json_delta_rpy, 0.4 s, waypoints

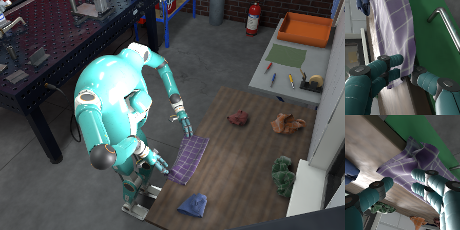R 354 -180 848, 56 20 -81, -66 70 -29, 25, tips 0 -22 145, 12 21 147, -12 21 147. L 358 122 790, 64 -64 -42, -30 30 -91, 0, tips 0 9 144, 12 -7 146, -12 -9 146. Base. Camera 806 -933 2078, -33 63 -70, 91 42 -4

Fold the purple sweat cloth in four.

{"right": {"position": {"x": 22.2, "y": 19.4, "z": 14.4}, "rotation": {"roll": 3.7, "pitch": 12.2, "yaw": -12.4}, "thumb": {"thumb_x": 0.0, "thumb_y": -0.4, "thumb_z": -0.2}, "index": {"index_x": 0.0, "index_y": 1.2, "index_z": -0.6}, "middle": {"middle_x": 0.0, "middle_y": 0.4, "middle_z": -0.4}}, "left": {"position": {"x": 0.4, "y": 0.3, "z": 1.1}, "rotation": {"roll": -0.3, "pitch": -0.1, "yaw": 0.0}, "thumb": {"thumb_x": 0.0, "thumb_y": -19.1, "thumb_z": -10.2}, "index": {"index_x": 0.0, "index_y": 16.4, "index_z": -8.1}, "middle": {"middle_x": 0.0, "middle_y": 17.1, "middle_z": -8.0}}, "base": {"forward": 0.4, "left": -0.1, "turn_left": 0.0}}
